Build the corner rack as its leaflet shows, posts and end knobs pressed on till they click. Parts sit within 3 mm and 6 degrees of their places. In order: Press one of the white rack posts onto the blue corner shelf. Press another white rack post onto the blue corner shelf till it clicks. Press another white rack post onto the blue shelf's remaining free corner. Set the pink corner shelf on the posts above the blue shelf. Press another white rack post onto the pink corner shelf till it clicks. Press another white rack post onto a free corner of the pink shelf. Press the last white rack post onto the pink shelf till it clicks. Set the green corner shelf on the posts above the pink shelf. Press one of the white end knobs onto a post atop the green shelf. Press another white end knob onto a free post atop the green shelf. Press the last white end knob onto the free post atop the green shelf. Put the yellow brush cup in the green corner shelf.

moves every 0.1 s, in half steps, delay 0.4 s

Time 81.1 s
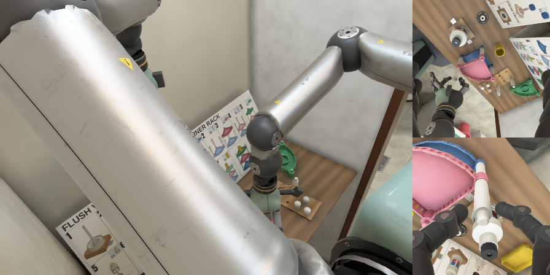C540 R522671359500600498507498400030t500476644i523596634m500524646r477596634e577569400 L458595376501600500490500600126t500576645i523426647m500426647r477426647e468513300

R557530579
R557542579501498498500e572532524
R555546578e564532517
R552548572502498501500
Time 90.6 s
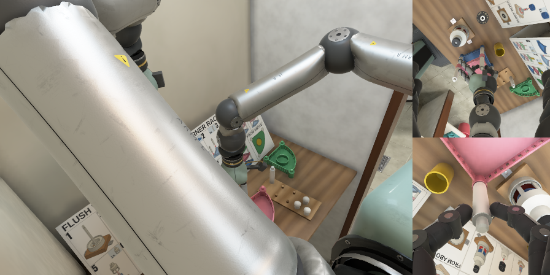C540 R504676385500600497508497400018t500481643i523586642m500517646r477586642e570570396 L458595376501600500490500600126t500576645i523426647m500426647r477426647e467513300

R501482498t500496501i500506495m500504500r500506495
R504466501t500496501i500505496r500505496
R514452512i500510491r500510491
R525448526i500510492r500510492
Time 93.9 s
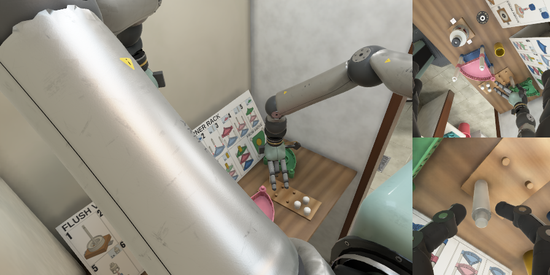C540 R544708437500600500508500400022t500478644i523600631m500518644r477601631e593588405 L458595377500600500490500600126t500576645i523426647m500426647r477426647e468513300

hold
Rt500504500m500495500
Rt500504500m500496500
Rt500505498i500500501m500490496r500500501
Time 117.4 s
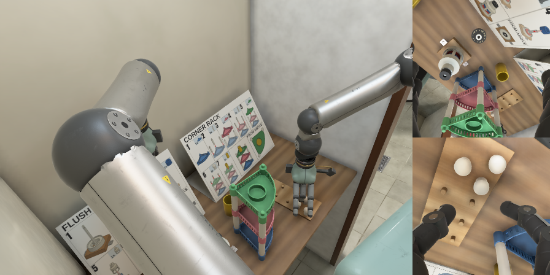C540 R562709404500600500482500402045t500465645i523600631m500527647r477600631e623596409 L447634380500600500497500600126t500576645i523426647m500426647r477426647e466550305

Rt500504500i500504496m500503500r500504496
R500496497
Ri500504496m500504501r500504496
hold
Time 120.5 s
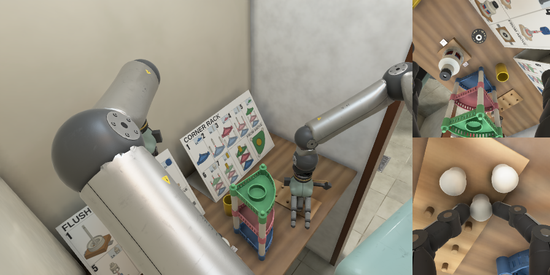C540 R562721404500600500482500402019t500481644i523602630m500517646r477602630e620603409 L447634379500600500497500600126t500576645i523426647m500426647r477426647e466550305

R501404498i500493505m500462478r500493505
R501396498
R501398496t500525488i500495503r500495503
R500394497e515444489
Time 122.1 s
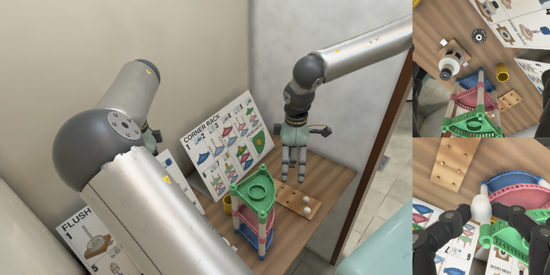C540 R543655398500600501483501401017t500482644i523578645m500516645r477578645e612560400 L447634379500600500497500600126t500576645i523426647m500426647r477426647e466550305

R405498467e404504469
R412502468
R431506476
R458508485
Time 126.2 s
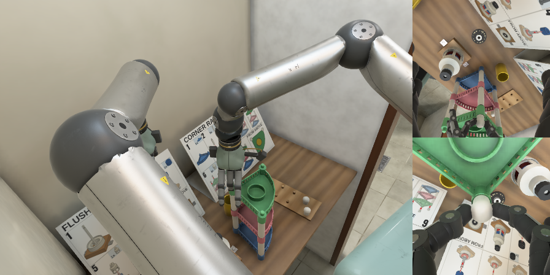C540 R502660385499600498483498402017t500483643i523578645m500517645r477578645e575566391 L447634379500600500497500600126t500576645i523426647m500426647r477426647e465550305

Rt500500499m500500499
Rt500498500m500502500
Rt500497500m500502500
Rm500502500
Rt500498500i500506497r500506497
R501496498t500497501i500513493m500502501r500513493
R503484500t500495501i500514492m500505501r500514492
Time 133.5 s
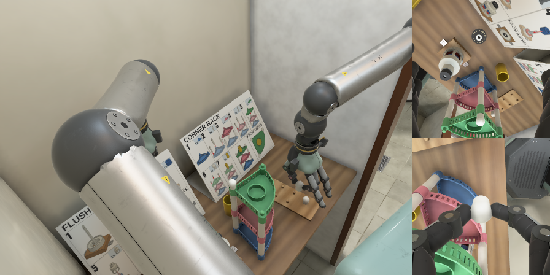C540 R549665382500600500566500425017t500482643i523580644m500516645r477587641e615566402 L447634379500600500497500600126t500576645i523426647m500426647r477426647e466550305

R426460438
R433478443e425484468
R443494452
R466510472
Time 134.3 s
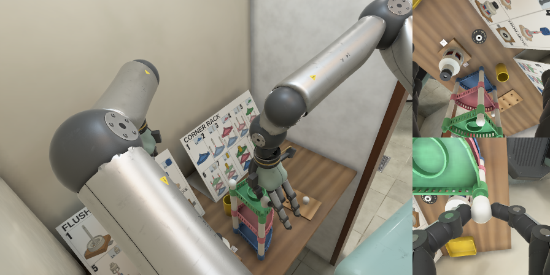C540 R521652359500600500565500424017t500482643i523580644m500516645r477587641e584556390 L447634379500600500497500600126t500576645i523426647m500426647r477426647e465550305

hold
hold
hold
hold
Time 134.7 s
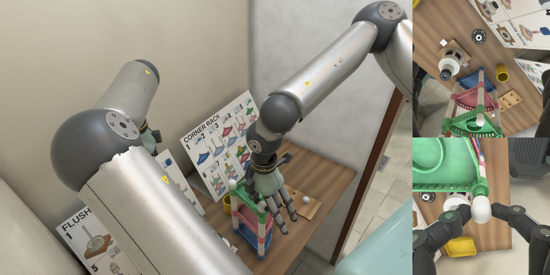C540 R521654359500600500565500424017t500482643i523580644m500516645r477587641e583557391 L447634379500600500497500600126t500576645i523426647m500426647r477426647e465550305

R506500500
hold
hold
hold
R500508500
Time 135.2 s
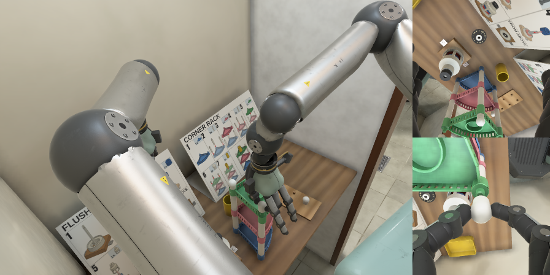C540 R521654359500600500565500424017t500482643i523580644m500516645r477587641e583557391 L447634379500600500497500600126t500576645i523426647m500426647r477426647e465550305

R500518503
R502520501498500499500
R500516500
R501514498
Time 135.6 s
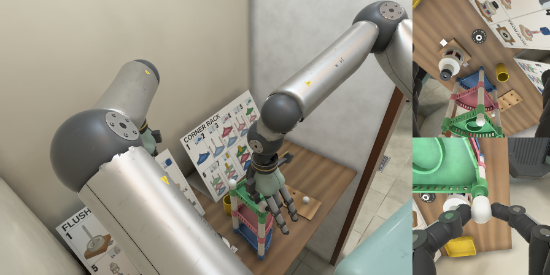C540 R521654359500600500565500424017t500482643i523580644m500516645r477587641e583558391 L447634379500600500497500600126t500576645i523426647m500426647r477426647e465550305

R503516497
R503518497
R503518500
R503524500
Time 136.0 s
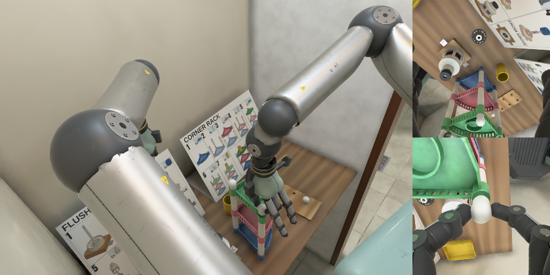C540 R521659359501600499565499424017t500482643i523580644m500516645r477587641e582561392 L447634379500600500497500600126t500576645i523426647m500426647r477426647e465550305

R503526500t500529485i500499500m500457472
R504528498
R504528498
R506518500i500498500
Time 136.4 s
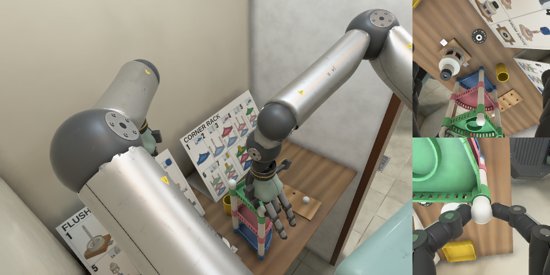C540 R520661359500600500565500424017t500482643i523580644m500516645r477587641e581562392 L447634379500600500497500600126t500576645i523426647m500426647r477426647e465550305

R506508500
R504496498
R504488498
R503488497
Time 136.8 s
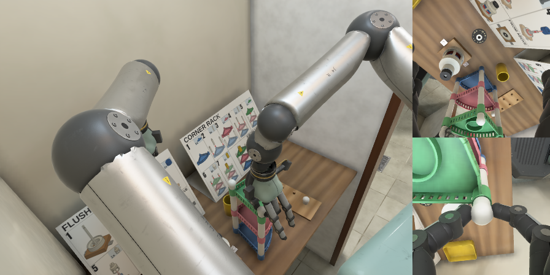C540 R520661359500600500565500424016t500483643i523579645m500517644r477587641e581562392 L447634379500600500497500600126t500576645i523426647m500426647r477426647e465550305

hold
hold
hold
hold
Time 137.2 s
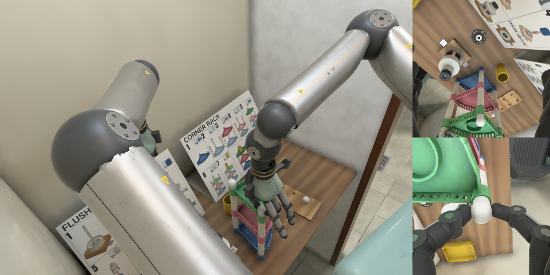C540 R521660360501600499565499424017t500482643i523577645m500516645r477587641e582561392 L447635379501600500497500600126t500576645i523426647m500426647r477426647e466550305

R501504498
R501508498t500523489m500466481r500501499
Rt500508497m500487495r500501500
R503500500t500499500m500499500
Rm500500499r500501499
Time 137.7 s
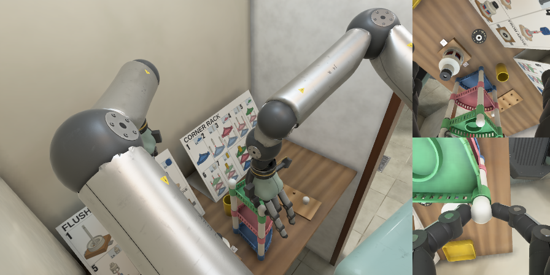C540 R521659359501600499565499424017t500482643i523577645m500516645r477587641e582561392 L447634379500600500497500600126t500576645i523426647m500426647r477426647e465550305

Rt500499500m500500499
Rm500500499
Rt500497500i500505498m500503500r500503498
Rt500497500m500503501
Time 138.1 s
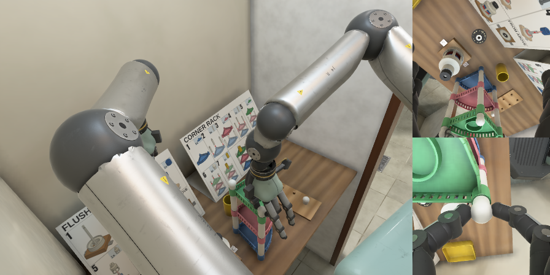C540 R521660359500600499565499424020t500480643i523577645m500518645r477587641e581562392 L447634379500600500497500600126t500576645i523426647m500426647r477426647e465550305

R503496500t500497500
R503482500t500495501i500509495m500504501r500506496
R506466502t500495501i500512493m500504501r500509493e514478493
R521460515i500513492m500504501r500510492
R538464532t500497501i500510493r500508493
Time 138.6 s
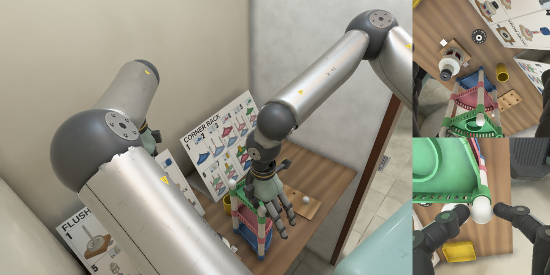C540 R521660359501600499565499424026t500478644i523581643m500521645r477589640e582562392 L447634379500600500497500600126t500576645i523426647m500426647r477426647e465550305

R558486552i500508494m500502500
R572512566500502500500i500507495r500503497
R577530570t500499500m500501500
R574538570i500503497e577524526
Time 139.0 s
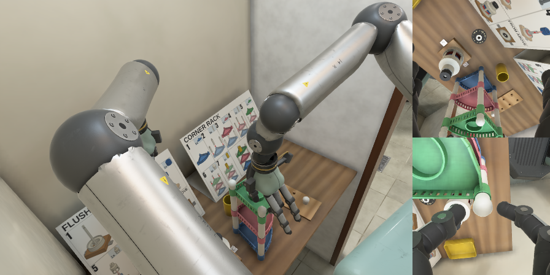C540 R523654362500600500566499424034t500473644i523593636m500525646r477598633e589557393 L447634379501600500497500600126t500576645i523426647m500426647r477426647e465550305

R573542569e576526522
R571544565i500501499r500501500e573532519
R571548565503502500500e570536517
R569552564e565538513
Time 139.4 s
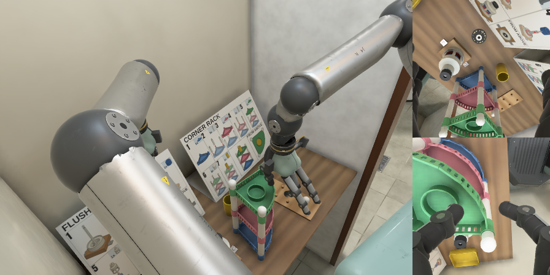C540 R538657377500600499565499424037t500472645i523601630m500527646r477602629e607561400 L447634380500600500497500600126t500576645i523426647m500426647r477426647e466550305

R565558560e558542512
R562566557e549546510
R554576551500502500500e536546510
R545584543e529560512
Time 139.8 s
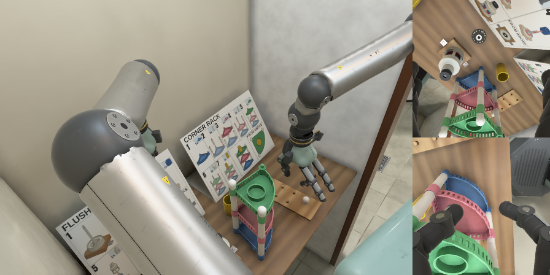C540 R554668392500600500564500423038t500472645i523603629m500527646r477603629e623569403 L447634379500600500497500600126t500576645i523426647m500426647r477426647e466550305

R532590530e520572514
R523600519e507580514
R511598509503502500500e493574512
R503592503
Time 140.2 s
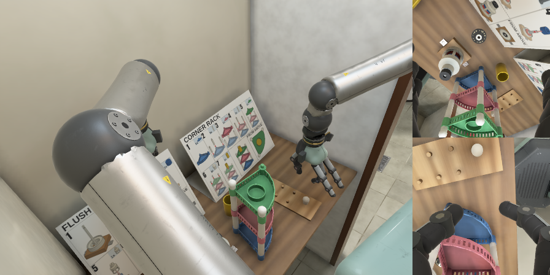C540 R567684404500600499564499423038t500471645i523602629m500527646r477603629e633580405 L447634380500600500497500600126t500576645i523426647m500426647r477426647e465550305

R500566497
R500540497
R500518497
hold
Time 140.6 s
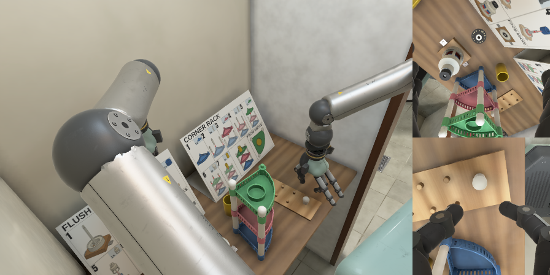C540 R571706408501600499563499423038t500471645i523602629m500527646r477603629e633596408 L447634380500600500497500600126t500576645i523426647m500426647r477426647e465550305

hold
hold
hold
hold
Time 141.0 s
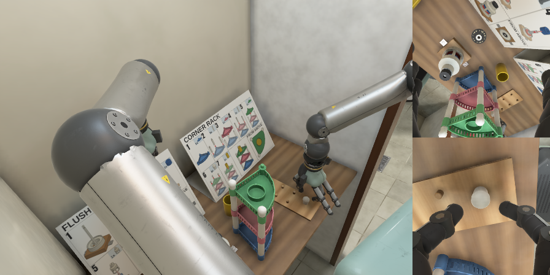C540 R571714408501600500563499423038t500471645i523602629m500527646r477603629e631599408 L447634380500600500497500600126t500576645i523426647m500426647r477426647e465550305

R498496496
hold
R497498497
hold
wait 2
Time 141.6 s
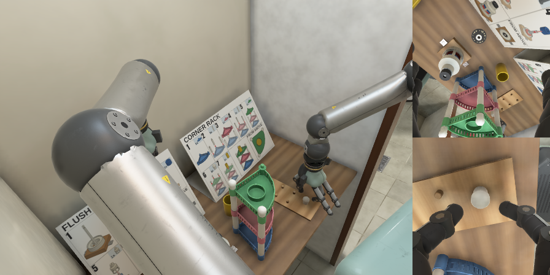C540 R571714408500600500563500423038t500471645i523602629m500527646r477603629e631599408 L447634380500600500497500600126t500576645i523426647m500426647r477426647e466550305

R501506498
R503516497e500520500 Le504504508
R501524498e503532500 Le504504508
R501526498t500502500m500499500
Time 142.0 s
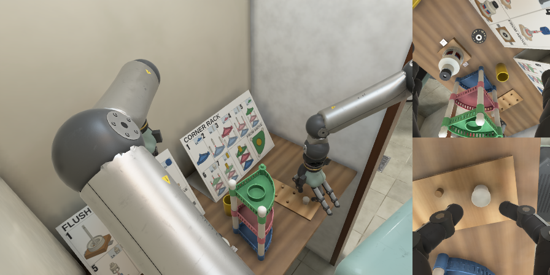C540 R571714408501600500563500423038t500471645i523602629m500527646r477603629e631599408 L447634380500600500497500600126t500576645i523426647m500426647r477426647e466550305

R500520497t500503499m500496499
R498512499t500510498i500496503m500486496r500497502
R500506497t500501500i500501500m500499500r500499500
Rt500507499i500498502m500491498r500499501
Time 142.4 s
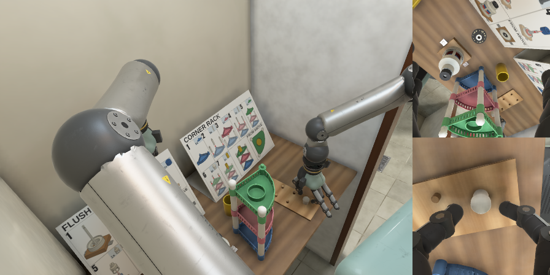C540 R571719408501600500563499423037t500472645i523602629m500527646r477603629e631604408 L447634380500600500497500600126t500576645i523426647m500426647r477426647e466550305

Rt500497501i500502498m500506502r500502498
Rt500499501i500501499m500502502
Rt500502501m500500502
Rm500497501r500502498
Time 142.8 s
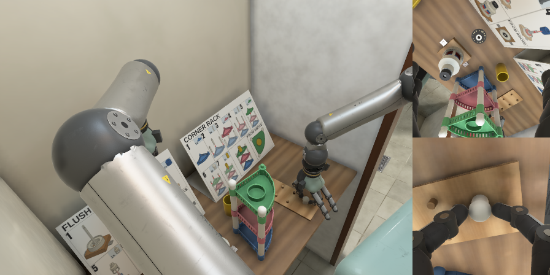C540 R571721408501600500563500423026t500477644i523602630m500520645r477601630e631605408 L447634379500600500497500600126t500576645i523426647m500426647r477426647e466550305

Rt500505500m500495500
Rt500505500m500496500
Rt500512496i500498502m500482493r500502498
Rt500522490i500495504m500466482r500499501
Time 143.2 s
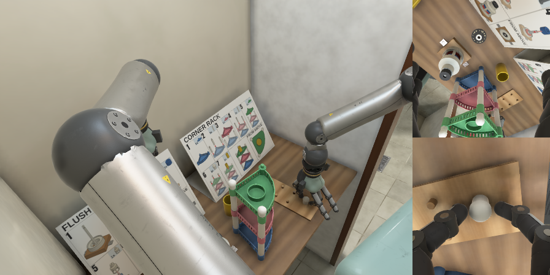C540 R571721408501600500563500423025t500478645i523602629m500520647r477598633e631605408 L447634380500600500497500600126t500576645i523426647m500426647r477426647e466550305

Rt500525487i500494505m500461476r500496503
R500494497t500521489i500494505m500466481r500494504
R500480497t500521491i500494505m500467483r500494504
R497462497t500519492i500493505m500468484r500493504
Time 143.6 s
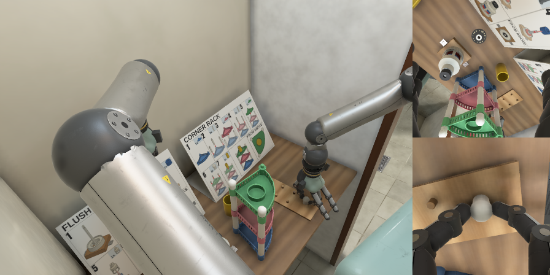C540 R571721408501600500563500423018t500481645i523601631m500517646r477598633e631605408 L447634379500600500497500600126t500576645i523426647m500426647r477426647e466550305

R487434497t500520492i500493505r500493504
R475410495i500493504r500493504
R464400493500498500500t500520492i500493504r500493504
R455400491t500519492i500493504m500469484r500493504e467448501
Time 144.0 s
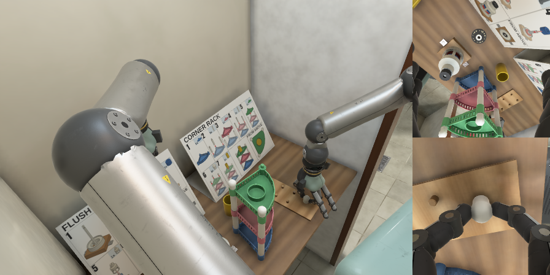C540 R571717408500600500563500423017t500482644i523593637m500517646r477591638e632603408 L447634380500600500497500600126t500576645i523426647m500426647r477426647e466550305

R448404490i500493504m500470485r500493503e457444501
R442404491t500518492i500494503e452440499
R442410491m500471486r500497501e448430493
R440408491500498500500i500497501e442418485
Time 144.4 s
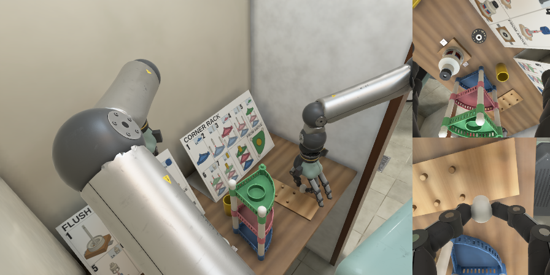C540 R563696407500600500564500423018t500482644i523585642m500517646r477583643e630593408 L447634379500600500497500600126t500576645i523426647m500426647r477426647e466550305

R438408490i500498501e440426481
R438410490e441432477
R437414488e441434471
R437418488e441446471
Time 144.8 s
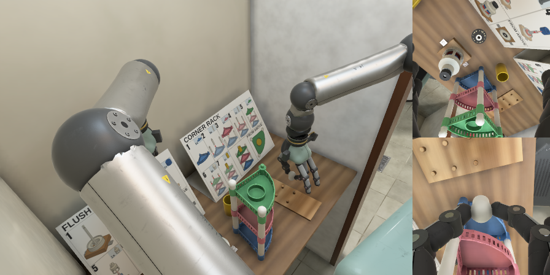C540 R550676406500600500564500423018t500482644i523579645m500517646r477578645e619577406 L447634380500600500497500600126t500576645i523426647m500426647r477426647e466550305

R441434490e444458474
R451458493e447464473
R467488496500498500500e462482483
R484510497e474502497
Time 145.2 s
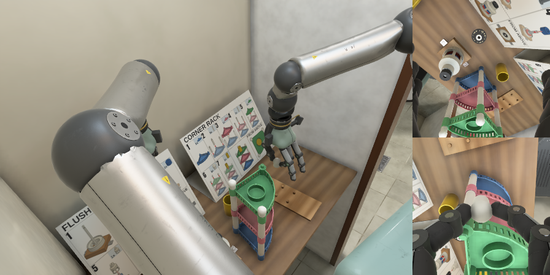C540 R536657404500600500564500423018t500482644i523578645m500517646r477578645e607563400 L447634379500600500497500600126t500576645i523426647m500426647r477426647e466550305

R497512497
R503504500
hold
hold
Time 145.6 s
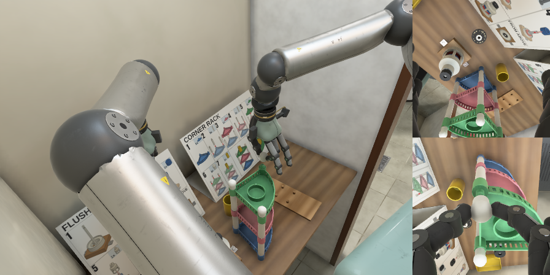C540 R528653403500600500565500424018t500482644i523578645m500517646r477578645e599558397 L447634379500600500497500600126t500576645i523426647m500426647r477426647e466550305

hold
hold
hold
hold
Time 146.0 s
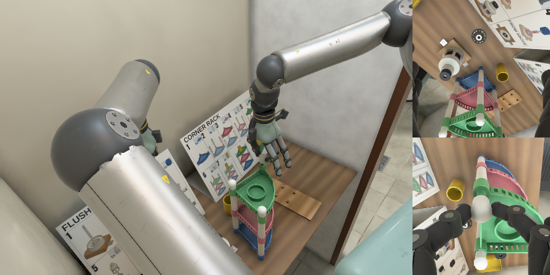C540 R528654403500600500565500424018t500482644i523578645m500517646r477578645e599559397 L447634379500600500497500600126t500576645i523426647m500426647r477426647e465550305

hold
R501508498497500497500
R500518497495500496500
R498520499
R500516500
R501516498
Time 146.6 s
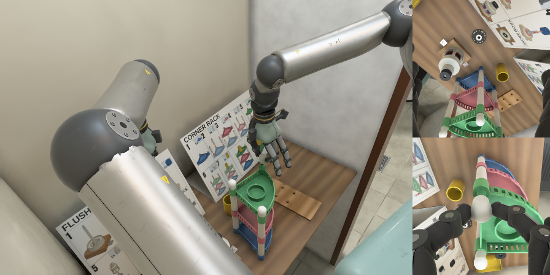C540 R528655403501600499565499424018t500482644i523578645m500517646r477578645e599559397 L447634379500600500497500600126t500576645i523426647m500426647r477426647e465550305

R503516497
R503520497
R500518497
R503522497m500470485
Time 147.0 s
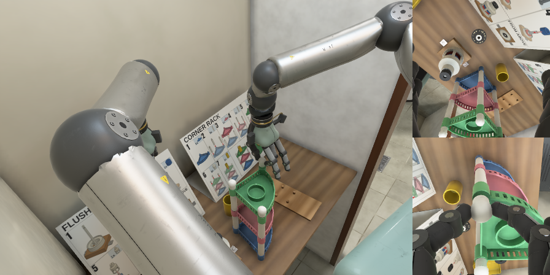C540 R528659403502600498565497424018t500482644i523578645m500517646r477578645e597562398 L447634379500600500497500600126t500576645i523426647m500426647r477426647e465550305

R503526497t500520492m500468484
R503528497t500522490m500465481
Rt500525488m500461478
R503516497t500527487m500458475
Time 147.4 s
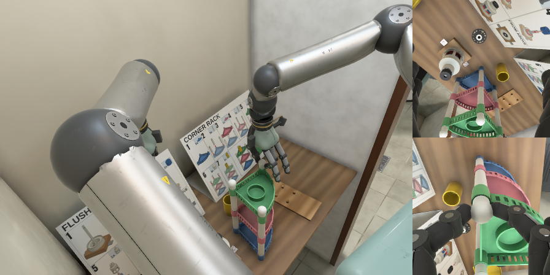C540 R528661403501600499565498424017t500482644i523578645m500517646r477578645e597563399 L447634379500600500497500600126t500576645i523426647m500426647r477426647e465550305

R503504497t500528486m500457473
R503494497498500499500
R503486497m500457473
R501486496
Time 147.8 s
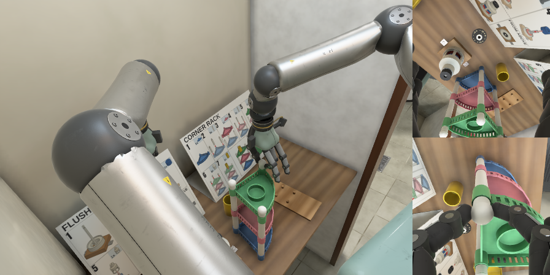C540 R528661403501600499565498424017t500483643i523578645m500517645r477578645e597563399 L447634379500600500497500600126t500576645i523426647m500426647r477426647e466550305

hold
hold
hold
R503498500t500528486m500458474
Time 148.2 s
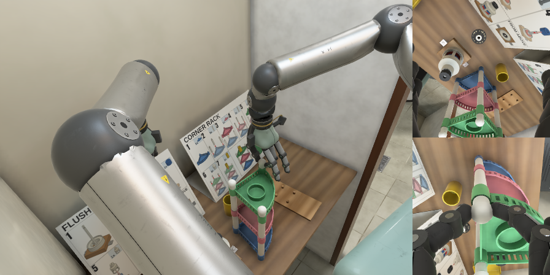C540 R527659403502600498565497424017t500482643i523578645m500517645r477578645e597562398 L447635380500600500497500600126t500576645i523426647m500426647r477426647e466550305

hold
R501504498
R501508498t500521491m500467483
R503506497t500507498m500488496
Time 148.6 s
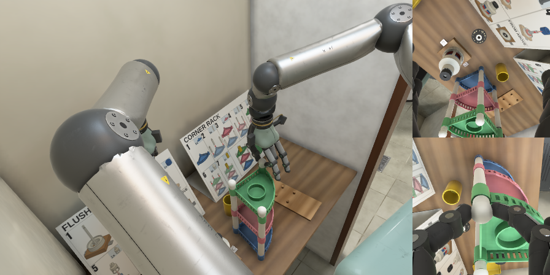C540 R528659403502600498565497424017t500482643i523578645m500517646r477578645e597562398 L447634379500600500497500600126t500576645i523426647m500426647r477426647e465550305

Rt500499500m500500501
Rm500501500
Rt500500499
Rt500500499m500500499
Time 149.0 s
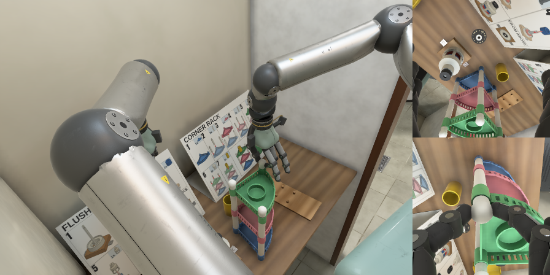C540 R528660403502600498565497424018t500482644i523578645m500517646r477578645e597563399 L447634379500600500497500600126t500576645i523426647m500426647r477426647e466550305

Rt500498500i500502499m500502500r500502499
Rt500496500m500504500
hold
Ri500506497r500506497
R501496498t500498501i500513492m500502500r500512494
R498484499t500495501i500516491m500505500r500518490
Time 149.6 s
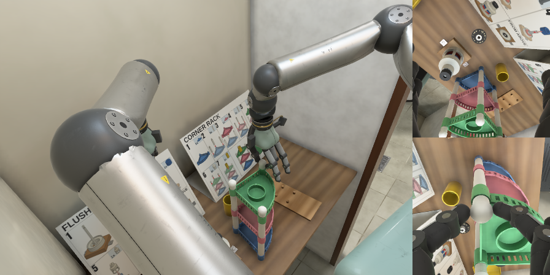C540 R528660403502600498565497424025t500478644i523579645m500521646r477579644e597563399 L447634379500600500497500600126t500576645i523426647m500426647r477426647e466550305

R496468499500498500500t500491501i500515490m500508500r500515490
R482456500500492500500t500488500i500511492m500511500r500511492
R469454500500482500500t500487500i500507494m500512500r500507494e467474475
R466462500500472500500t500489500m500510500
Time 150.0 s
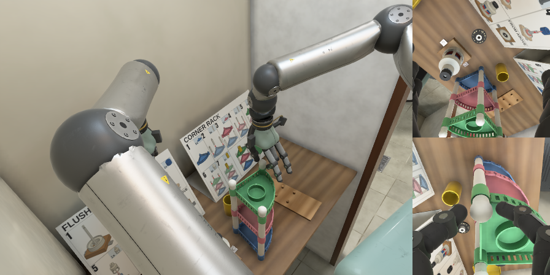C540 R527659403502600498565497424032t500475644i523590639m500524646r477590639e597562398 L447634379500600500497500600126t500576645i523426647m500426647r477426647e465550305

R472474500502466501500
R474482499502466501500i500502499r500503497
R476484501502464501500
R475484502500464500500
